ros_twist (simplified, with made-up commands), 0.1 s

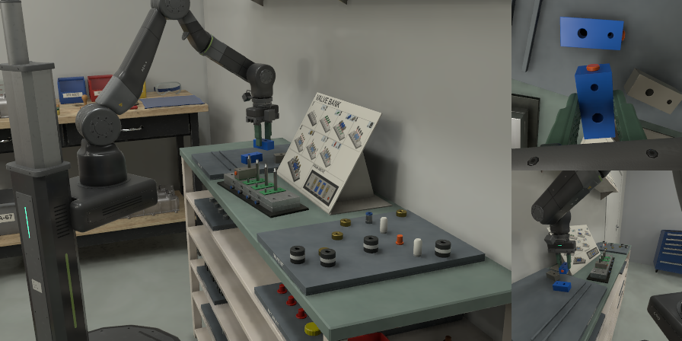R 512 -291 101, 0 0 -100, 99 -17 0, 31. Base. Camera -1003 -1437 548, 76 59 -28, 61 -79 -3

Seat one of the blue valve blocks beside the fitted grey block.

twist: {linear: {x: -0.191, y: -0.123, z: 0.047}, angular: {x: 0.04, y: 0.00, z: 1.12}}
gripper: {position: 0.000}
cmd_vel: {linear: {x: 0.000, y: 0.000}, angular: {z: 0.00}}
